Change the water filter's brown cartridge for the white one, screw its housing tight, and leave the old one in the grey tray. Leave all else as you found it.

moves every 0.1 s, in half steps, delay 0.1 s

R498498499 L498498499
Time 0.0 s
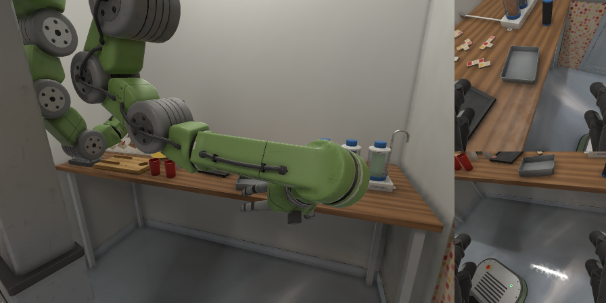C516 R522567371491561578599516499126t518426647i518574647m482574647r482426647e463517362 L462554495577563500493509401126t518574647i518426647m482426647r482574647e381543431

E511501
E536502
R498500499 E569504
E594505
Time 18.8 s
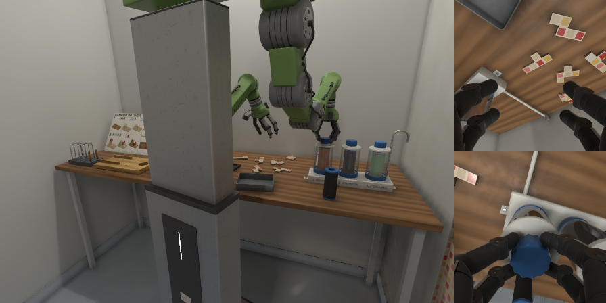C516 R608568514500600500600500496020t519483645i518518645m482520646r482480646e563530456 L544560532538591516460500592071t518544647i518456646m482456646r482544646e467546484

R497494499502386499500t499518492i500473487m500469485r500531485
R499494498500384500500t499521490i500469484m500465482r500534482
R499494498500384500500t499524487i500465480m500462478r500538478
R499492498500384500500t499526487i500463479m500460477r500540477
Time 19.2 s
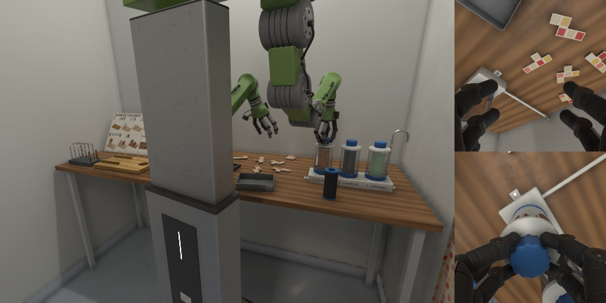C516 R608568514500600500574500567020t519483645i518518645m482520646r482480646e563528455 L544560531538591517460500592071t518544647i518456646m482456646r482544646e467546484

R499492498500382500500
R499492498500382500500
R499492498500384500500
R500492500500384500500
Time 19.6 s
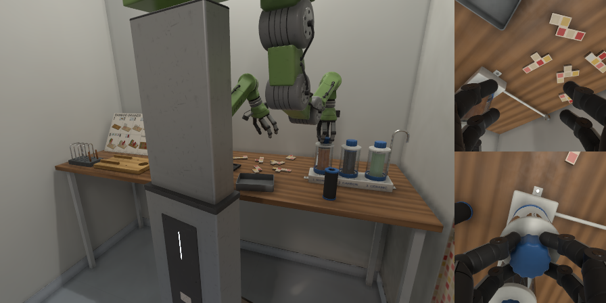C516 R608568514500600500499500600019t519483645i518518645m482519646r482480646e562525454 L544560532538591516460500592071t518544647i518456646m482456646r482544646e467546484

R500492500500384500500
R500492500502384499500
R498492501502384499500
R498492501500384500500
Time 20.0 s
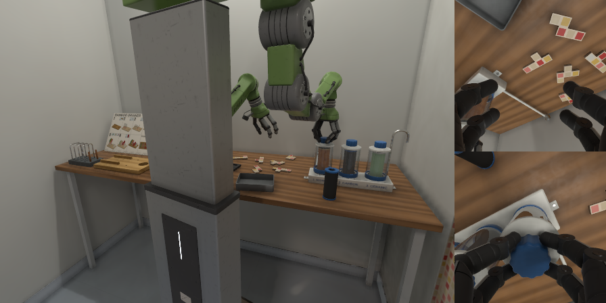C516 R608568514500600500425500567019t519483645i518518645m482519646r482480645e562522454 L544560531538591517460500592071t518544647i518456646m482456646r482544646e467546484

R498492501500384500500
R498492501500382500500
R498490501501382497500
R497490502501384497500
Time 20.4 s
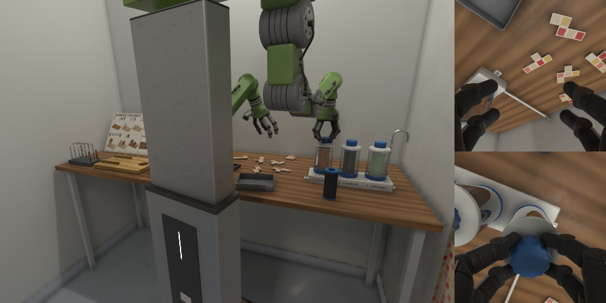C516 R608568514500600500401500489019t519483645i518518645m482519646r482480645e562518453 L544560531538591516460500592071t518544647i518456646m482456646r482544646e467546484

R497490502500384500500
R497490502500382500500
R496490501502382499500
R496490501502384499500
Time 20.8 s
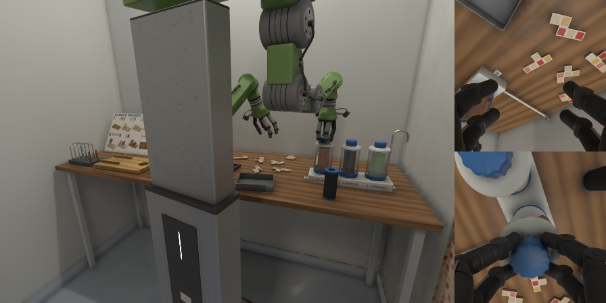C516 R608568514500600500442500419019t519483645i518518645m482519646r482481645e561515453 L544560531538591517460500592071t518544647i518456646m482456646r482544646e467546484

R496490501500384500500
R496490501500384500500
R496490501502384499500t498525487i501463479m501460477r501540477
R494490499502384499500i501463478m501460476r501540476
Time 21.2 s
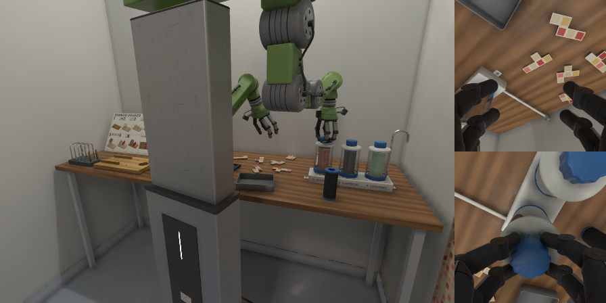C516 R608567514500600500521500402019t519483645i518518645m482519646r482481645e561511453 L544560532538591516460500592071t518544647i518456646m482456646r482544646e467546484

R496490498500382500500i501463479m501460477r501540477
R496490498500382500500t499525487i501463479m501460477r501539477
R496490498500384500500i501463479m501460477r501540476e501472502
R496488498502400499500i501463479m501460477r501540476e501472502
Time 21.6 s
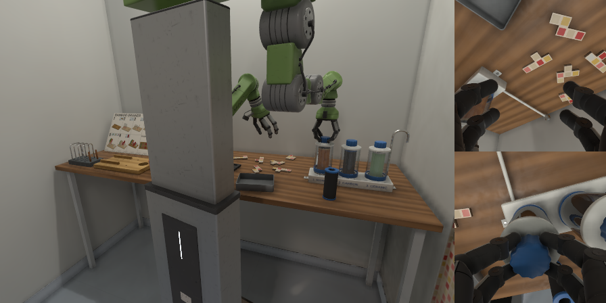C516 R608567514500600500587500451019t519483645i518518645m482519646r482480645e561507452 L544560532538591516460500592071t518544647i518456646m482456646r482544646e467546484

R496486498502430499500i501463478m501460476r501540476e502484503 Le503500501
R495490496500462500500i501463478m501460477r501539476e502498503
R498498497498484501500i501463479m501460477r501539477
Rt499522489i502466482m502463480r502537480
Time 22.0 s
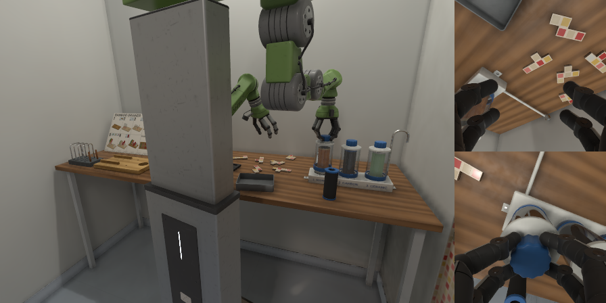C516 R607565514501600500600499502019t519483645i518518645m482520646r482481645e561504452 L544560531538591517460500592071t518544647i518456646m482456646r482544646e467545484

Rt499516493i502475488m502471487r502529486
Ri502474488m502471487r502529486
R496488498i502474488m502471486r502529486 L506498494
R496472498500504500500i502474488m502471486r502529486 L519498489500502500500
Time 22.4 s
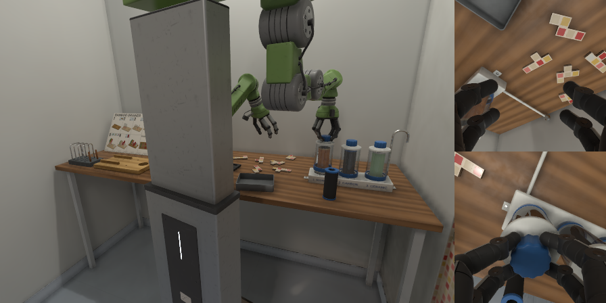C516 R608566514500600500600500504020t519483645i518518645m482520646r482480645e561504452 L544560532538591516460500592071t518544647i518456646m482456646r482544646e467545484

R498450497500510500500i502474488m502471486r502529486 L539500483502504499500
R499428498500520500500i502474488m502471486r502529486e503484505 L562502478501506497500e515500504
R499412498500530500500t498519491i502470485m502467483r502533483 L579504471501506497500e546490510
R499402498500534500500t498522489i502467482m502463480r502536480 L589504467500508500500e555488511
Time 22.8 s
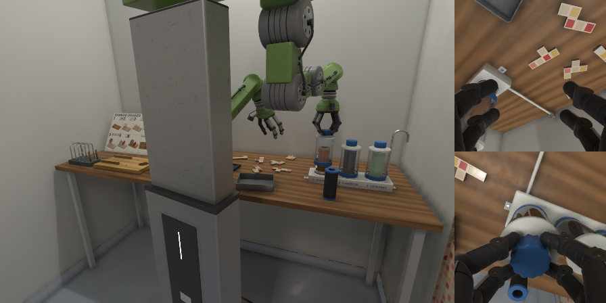C516 R608556514500600500600500497020t519483645i518518645m482520646r482480645e561501453 L552560529539591516462500593071t518544647i518456646m482456646r482544646e471544485

R499398498500536500500t499525487i502463478m502460476r502540476e509460513 L595504465501508497500e560486510
R497396499500536500500i502463479m502460476r502540476e510456515 L595502465501508497500e559482506
R508406494502534499500i502464478m502460476r502539476e513464513 L594504464501508497500e561480505
R534416487507530493500i502463478m502460476r502539476 L594502464501508497500e563478504
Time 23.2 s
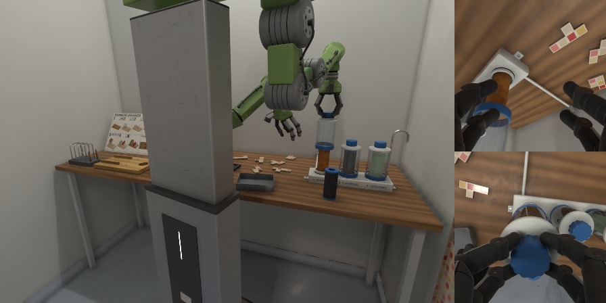C516 R608536514501600501596500472019t519483645i518518645m482520646r482481645e562494454 L571562522540590514467500595071t518544647i518456646m482456646r482544646e483542487

R562440478512522485500i502463479m502460477r502539477 L590504466501508497500
R583462469515514480500i502463479m502460477r502539477 L587502468501508497500
R593478467519510478500i502463479m502460477r502539477 L571500474501508497500
R595484465519508478500i502463479m502460477r502539477 L550500481
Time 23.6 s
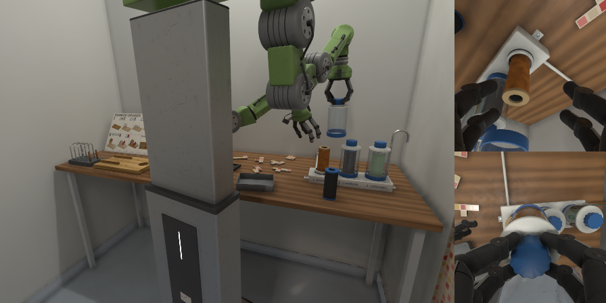C516 R620523510510599508590494456019t519483645i518518645m482520646r482481645e566491453 L591563515542590512473500596071t518544647i518456646m482456646r482544646e496536487

R590484469519508478500i502463479m502460477r502539477 L528500488501502497500
R585482472519508478500i502463479m502460477r502539477 L508500494
R568484476515506480500i502463479m502460477r502539477
R550488481512504485500i502463479m502460477r502539477
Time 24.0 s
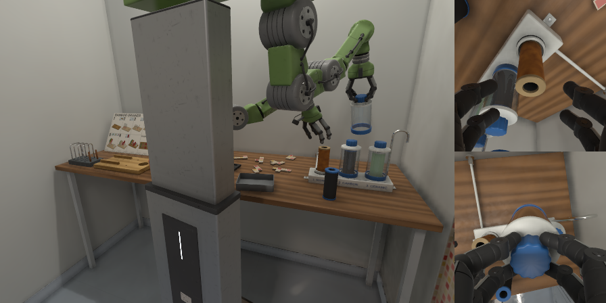C516 R640520504526595520586487450019t519483645i518518645m482520646r482481645e571498448 L599563512543590511475500597071t518544647i518456646m482456646r482544646e501533487

R528492488508502490500i502463479m502460477r502539477
R511494495i502463479m502460477r502539477
Ri502463479m502460477r502539477
Rt498524488i502463479m502460477r502539477
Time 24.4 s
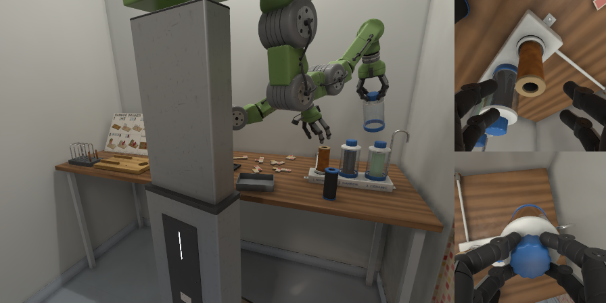C516 R648519501533591524583484447019t519483645i518518645m482520646r482481645e574500446 L599563512543590511475500597071t518544647i518456646m482456646r482544646e501534487

Ri502463479m502460477r502539477
Ri502463479m502460477r502539477
Ri503463479m502460477r502539477
R496496501i503463479m503460477r502539477 L496496501
Ri503463479m503460477r502539477
Ri503463479m503460477r503539477
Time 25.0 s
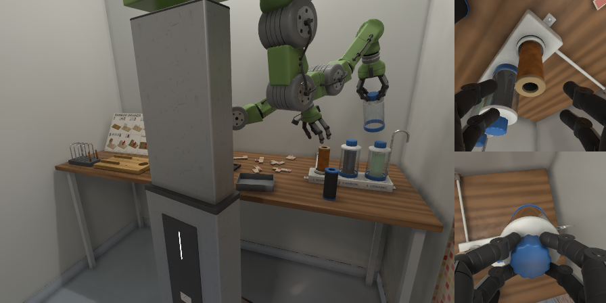C516 R648519502533591524583484447019t519483645i518518645m482520646r482481645e574500447 L599563512543590511475500597071t518544647i518456646m482456646r482544646e501534487

R494498499i503463478m503460476r503539476
Ri503463478m503460476r503539476
Ri503463479m503460477r503539477 L497500499
Ri503463479m503460477r503539477 L503512501
Ri503463479m503460477r503539477 L511526502
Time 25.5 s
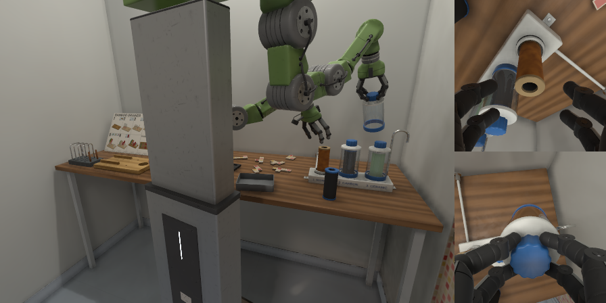C516 R648519502533591524583484447019t519483645i518518645m482520646r482481645e573501447 L599563512543590511475500597071t518544647i518456646m482456646r482544646e501534487

Ri503463478m503460476r503539476 L521544506
Ri503463478m503460476r503539476 L524556508
Ri503463479m503460477r503539477 L524558508
Ri503463479m503460477r503539477 L522552507t500497500i500503500m500503500r500497500
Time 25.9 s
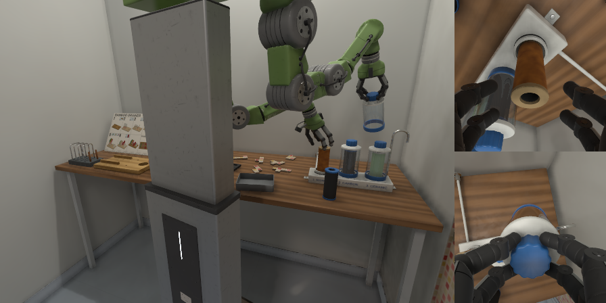C516 R648519502533591524583484447019t519483645i518518645m482520646r482481645e573501447 L604573513543590511475500597071t518544647i518456646m482456646r482544646e503533487

Ri503463479m503460477r503539477 L518542505t500492500i500509500m500509500r500491500
Ri503463478m503460476r503539476 L512530504501500497500t500488500i500512500m500512500r500488500
Ri503463478m503460476r503539476 L506516501t500488500i500512500m500512500r500488500
Ri503463479m503460477r503539477 Lt500488500i500512500m500512500r500488500
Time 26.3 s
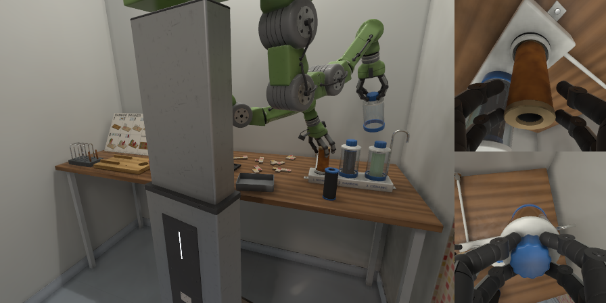C516 R648519502533591524583484447019t519483645i518518645m482520646r482481645e573501447 L608582514543590511475500597052t518534647i518465647m482465647r482535647e506532488

Ri503463479m503460477r503539477 Lt500495500i500505500m500505500r500495500
Ri503463479m503460477r503539477 Lt500491497i500513497m500513497r500487497
Ri503463478m503460476r503539476 Lt500479492i500530489m500527490r500473490
Ri503463478m503460476r503539476 Lt500468486i500544478m500540480r500461480
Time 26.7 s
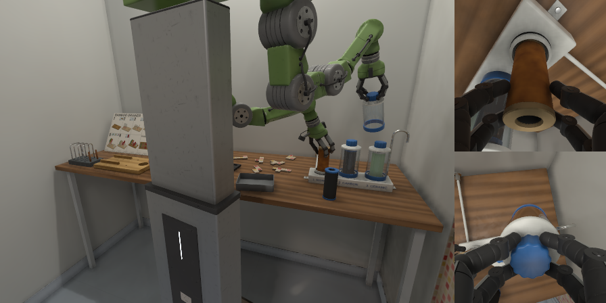C516 R648519502533591524583484447019t519483645i518518645m482520646r482481645e573501447 L608582514543589511475500597040t518528647i518471647m482475646r482524646e506532488

Ri503463479m503460477r503539477 Lt500475490i500536484m500530487r500471487
Ri503463479m503460477r503539477 Lt499479492i500531488m500524490r500478491
Ri503463479m503460477r503539477 L497494499
Ri503463478m503460476r503539476 L497480499
Ri503463478m503460476r503539476 L496460498
